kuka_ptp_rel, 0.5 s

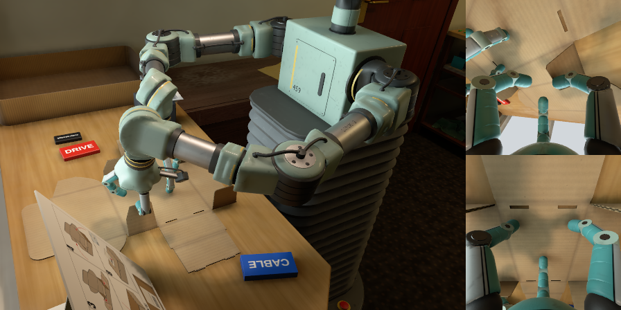R joints 86 18 -90 91 -128 107 68, 507 -43 857, -1 1 -100, -87 49 1, 88, tips 0 -51 146, 45 27 146, -45 26 146. L joints 81 22 -74 70 -118 100 106, 603 59 898, 0 -37 -93, -1 93 -37, 38, tips 0 24 132, 24 -14 133, -24 -14 133. Torso joints 303. Base. Camera 772 751 1482, -43 -71 -55, -88 48 6

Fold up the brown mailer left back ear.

R: GRIP(90.8)
R: SET_thumb({thumb_x 0.0, thumb_y -1.3, thumb_z 1.1})
R: SET_index({index_x -0.3, index_y -1.0, index_z 0.6})
L: PTP_REL {A1 -2.70, A2 -1.57, A3 -0.29, A4 -1.29, A5 -0.91, A6 -2.87, A7 0.74}
L: GRIP(41.9)
L: SET_thumb({thumb_x 0.0, thumb_y 5.1, thumb_z 1.0})
